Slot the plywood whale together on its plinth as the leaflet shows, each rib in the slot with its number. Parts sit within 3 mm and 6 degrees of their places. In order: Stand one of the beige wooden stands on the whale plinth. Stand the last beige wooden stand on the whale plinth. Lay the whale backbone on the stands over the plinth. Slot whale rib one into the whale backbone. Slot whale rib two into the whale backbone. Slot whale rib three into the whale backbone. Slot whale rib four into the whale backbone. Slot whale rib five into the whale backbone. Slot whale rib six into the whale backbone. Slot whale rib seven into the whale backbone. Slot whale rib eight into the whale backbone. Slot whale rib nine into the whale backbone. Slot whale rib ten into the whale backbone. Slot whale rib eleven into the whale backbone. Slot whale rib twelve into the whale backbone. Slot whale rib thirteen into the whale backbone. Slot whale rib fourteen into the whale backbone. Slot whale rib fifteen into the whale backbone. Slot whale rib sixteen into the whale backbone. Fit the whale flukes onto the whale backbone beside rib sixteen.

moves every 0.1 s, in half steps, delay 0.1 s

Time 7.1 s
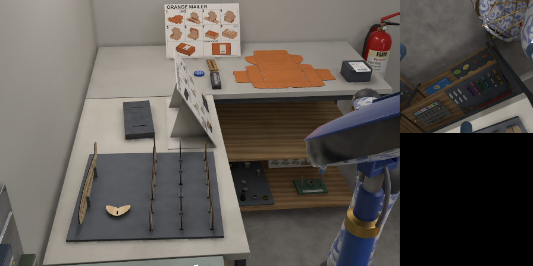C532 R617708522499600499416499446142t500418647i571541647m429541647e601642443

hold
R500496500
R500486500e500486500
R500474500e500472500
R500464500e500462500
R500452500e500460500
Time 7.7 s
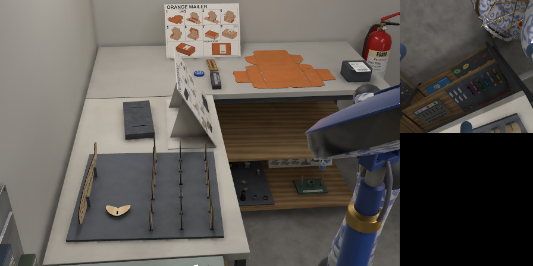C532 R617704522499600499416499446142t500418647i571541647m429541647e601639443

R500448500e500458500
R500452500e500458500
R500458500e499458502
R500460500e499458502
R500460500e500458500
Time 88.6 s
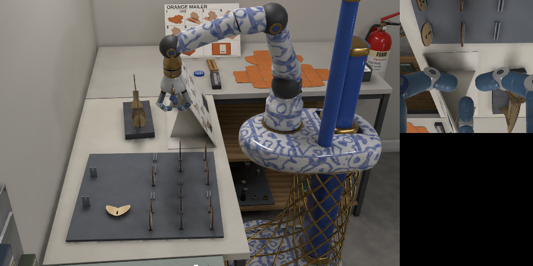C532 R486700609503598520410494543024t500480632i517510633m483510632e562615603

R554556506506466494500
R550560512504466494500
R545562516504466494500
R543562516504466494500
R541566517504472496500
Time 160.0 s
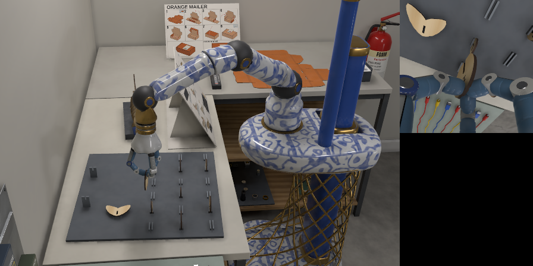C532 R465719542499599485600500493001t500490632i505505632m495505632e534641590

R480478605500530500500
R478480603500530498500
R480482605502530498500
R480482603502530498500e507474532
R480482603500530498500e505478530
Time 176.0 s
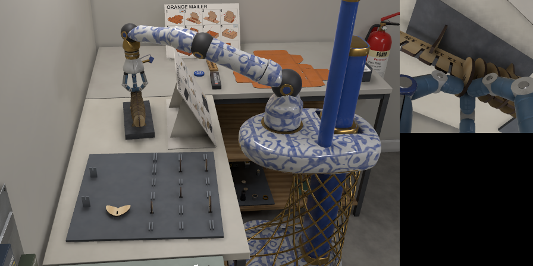C532 R438723691503600496519495402005t500487633i506506633m493506633e508659655

R500502498t500495499i505503499m495503499
Rt500495500i506502500m495502500
Rt500498500m496501500
Rt500501500i503500501
Rm498500500
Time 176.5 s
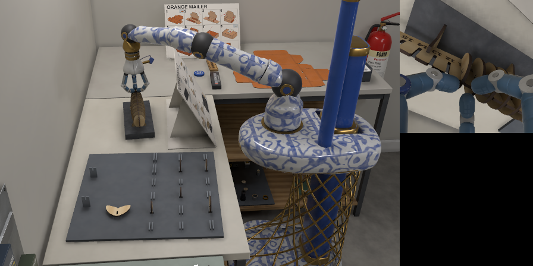C532 R438724691503600496519496402015t500483632i513508632m488508632e508658654

Rt500501500
R500494500
R500482500
R500472492t500496500i504502500m497502500
R499466464500502500500
R500466434500506500500
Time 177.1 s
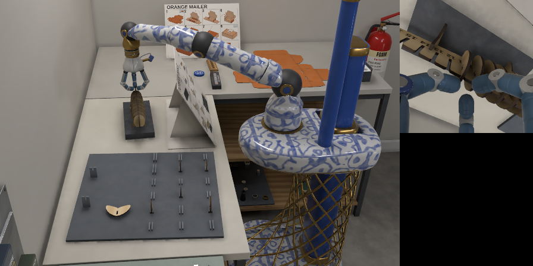C532 R438721690503600496519496402017t500483632i514508632m486508632e508657654

R505480412500514500500
R510496400498520498500
R514504394498528496500e515468422
R518506395498532496500e519472421
R522508397498534498500e525472427
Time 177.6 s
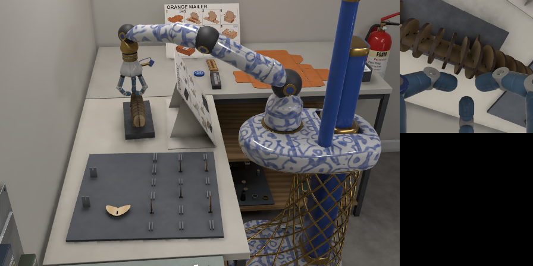C532 R439717667503600495503495400023t500480632i517510632m483510632e512646636

R528510399498534496500e528474431
R532512397498534496500e530476433
R534512399498534496500e532478437
R538512401498534496500e536480439
R539510403498534496500
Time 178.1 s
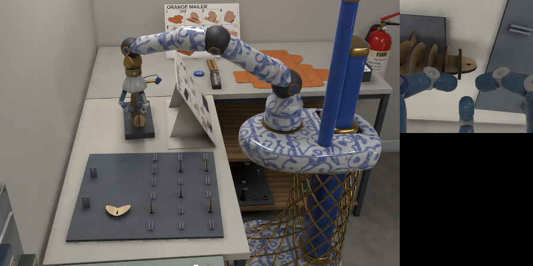C532 R446720641503600493474494404023t500480632i517510632m483510632e520639617

R543512403498534496500
R545512406500534496500
R549512406498534496500
R551510408498534498500e548488450
R553510410498534496500e550492450
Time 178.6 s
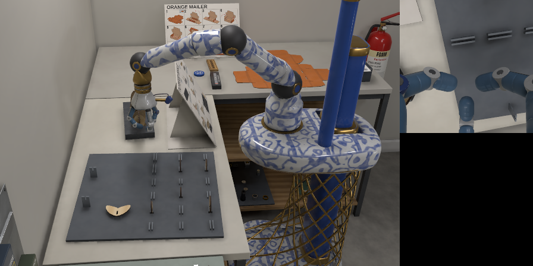C532 R458723612504600491441495419023t500480632i517510632m483510632e532633602

R555510410498532496500e550492456
R557510414498532496500
R559510414498534498500
R563510412498536496500
R565510416498534496500e557496464
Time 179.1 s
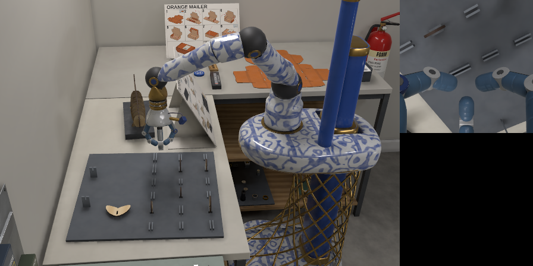C532 R473726587503599489418496443023t500480632i517510632m483510632e546631590

R567512418498534496500
R569512418498534496500
R569512418498534498500
R571512422498534498500
R571512424498532496500e561508472
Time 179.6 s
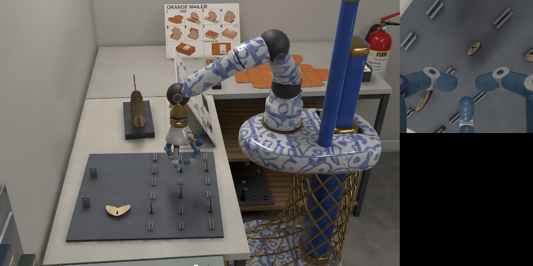C532 R492730564502599487404498472023t500480632i517510632m483510632e562630582

R571514426498526496500
R567518430500518498500
R558518444498512500500
R546522458
R531522473
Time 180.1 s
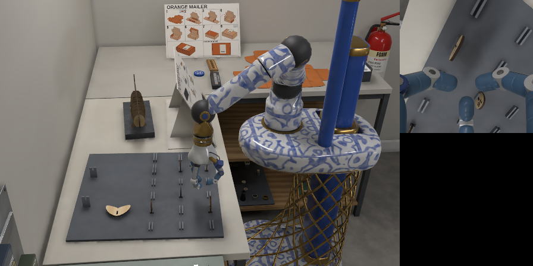C532 R510734545501599486400500494023t500480632i517510632m483510632e577632576

R514512487
R504502496
hold
hold
R498512500500500498500
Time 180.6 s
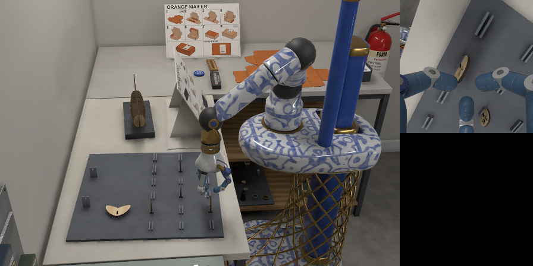C532 R514737541500599486400500494023t500480632i517510632m483510632e579633575

R498526500t500503500i498499500m502499500
R498534500500500498500t500505500i496498500m504497500
R502532500t500505500e494520486
R502524502t500504500i496497500m504497500
R502516502t500504500i496497500m504498500
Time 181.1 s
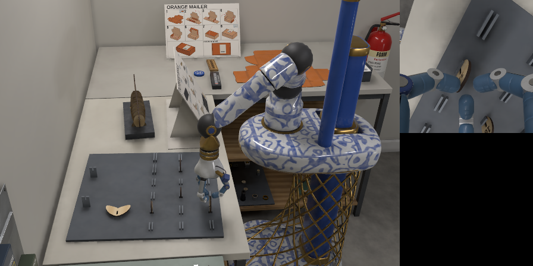C532 R514743540502599486400501494016t500484632i514508633m486508633e577636572

R502508500t500504500i496497500m504498500
Rt500504500i496498500m504498500
R500500500t500499500i495498500m502499500
Rt500503497i495497496m505497496
Rt500511491i486491486m514491486
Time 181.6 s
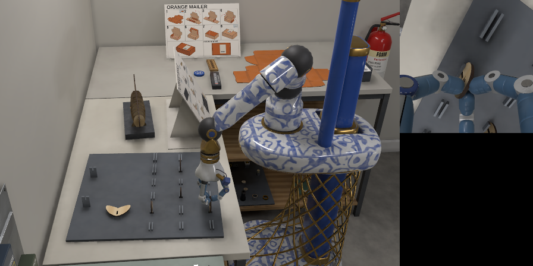C532 R514746541502599486400501494007t500489633i510506633m491506633e577637571

Rt500519485i480487477m521487477
R500498500t500519485i479486476m521486476
R500488500t500519485m521486477
R500474500
R502460500
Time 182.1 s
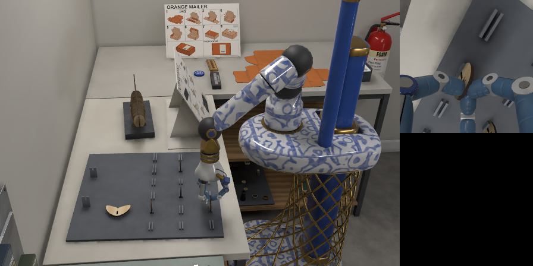C532 R514745541502599486400501494002t500490631i506506631m494506630e577637572

R500450500
R500446500
R500450502
R500468502
R500490500
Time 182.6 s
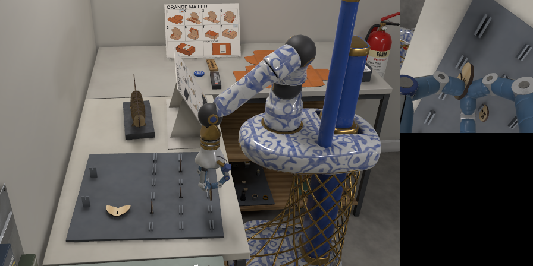C532 R514732541502599486400501494001t500490631i506506631m495506630e580631577

hold
hold
R485480517e498496504
R471464539500502500500
R456464560500508500500
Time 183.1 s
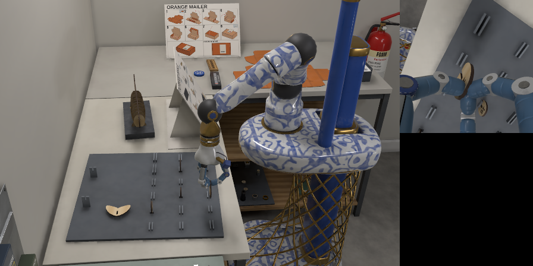C532 R513729542502599486400501494001t500490631i506506631m495506630e580630577

R447472576502514500500
R441478584502522500500
R439480588500528500500e469492515
R441482592500530500500e470496511
R443482592502530500500
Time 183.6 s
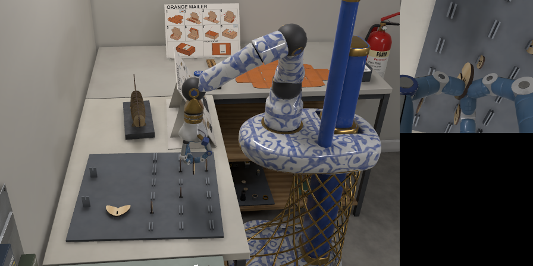C532 R499722563499599486401501511001t500490631i506506631m495506630e572625584

R443484592502530502500
R443486594502530502500
R445486594502530500500e458506511
R445486594502530500500e456508510
R447486594502530502500e453508514
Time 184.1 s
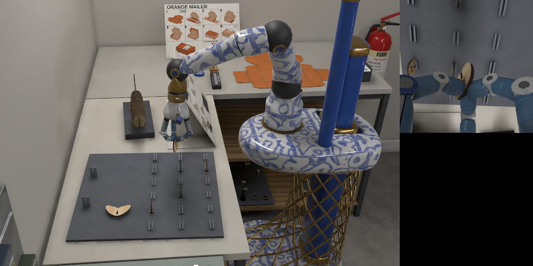C532 R483717589495599487408501538001t500490631i506506631m495506630e562625588

R449486596502530502500e451510516
R449488596500530502500e447512518
R451488594500530502500
R450488598502530502500
R452488598502530500500
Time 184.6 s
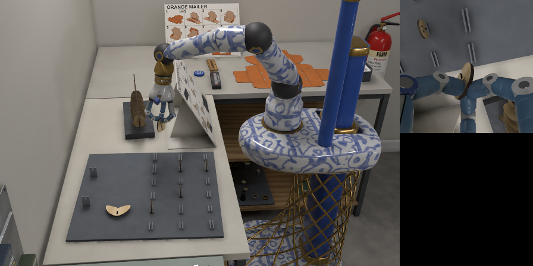C532 R469714615491599489422500563001t500490631i506506631m495506630e547628593

R452488598502530500500e443522532
R453488596502530502500t500519484e445524534
R454488598500530502500e445524540
R456488601500530502500e444526546
R456488601502530502500e448526550
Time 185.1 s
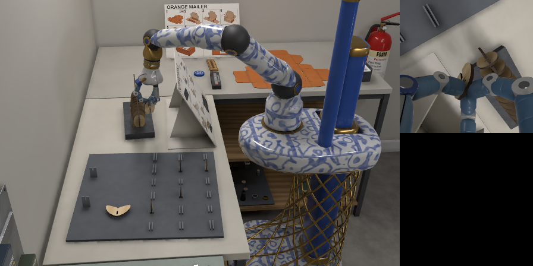C532 R456711642489599493443500582001t500490631i506506631m495506630e531634603

R458490599502530504500e450528556
R460490603500530504500e452530562
R460490603500530502500
R462492603502528502500
R464496603502524502500
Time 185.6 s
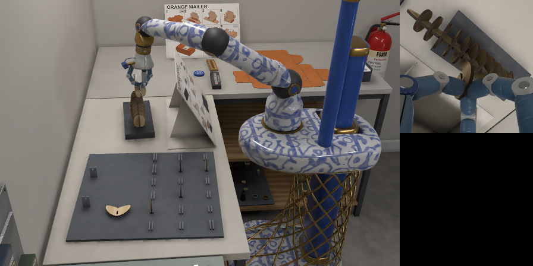C532 R445708670487599497469499595001t500490631i506506631m495506630e517642620

R469500595500516502500
R473506585500508504500
R480514565
R486520544
R493516522
